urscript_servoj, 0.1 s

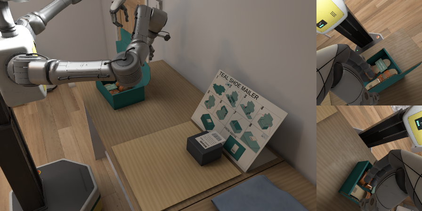R joints 80 53 -49 95 120 -103 -121, 623 -152 300, 32 35 -88, -95 4 -32, 34, tips 14 26 134, 25 76 135, 7 75 135, -11 77 132. L joints 102 50 -63 87 124 -113 -107, 622 157 413, 37 2 -93, 92 8 37, 31, tips 15 -27 134, 25 -74 136, 6 -74 135, -11 -75 132. Torso joints 699. Base. Camera 143 -1246 857, 37 73 -57, 89 -45 0
servoj([1.3997, 0.9279, -0.8630, 1.6646, 2.0986, -1.7932, -2.1043]) # right
rq_move(172) # right
set_thumb([0.014, 0.026, 0.134]) # right
set_index([0.025, 0.076, 0.135]) # right
set_middle([0.007, 0.075, 0.135]) # right
set_ring([-0.011, 0.077, 0.132]) # right
servoj([1.7840, 0.8802, -1.1048, 1.5190, 2.1717, -1.9712, -1.8630]) # left
rq_move(178) # left
set_thumb([0.015, -0.027, 0.134]) # left
set_index([0.025, -0.074, 0.136]) # left
set_middle([0.006, -0.074, 0.135]) # left
set_ring([-0.011, -0.075, 0.132]) # left
set_torso([0.699])
set_base([0.000, 0.000, 0.0000])

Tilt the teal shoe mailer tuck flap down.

set_thumb([0.015, 0.026, 0.135]) # right
set_index([0.025, 0.076, 0.136]) # right
set_middle([0.007, 0.076, 0.135]) # right
servoj([1.7960, 0.9019, -1.1967, 1.5681, 2.1780, -1.8847, -1.8862]) # left
set_index([0.025, -0.075, 0.135]) # left
set_ring([-0.011, -0.076, 0.132]) # left
set_base([0.000, 0.000, -0.0002])
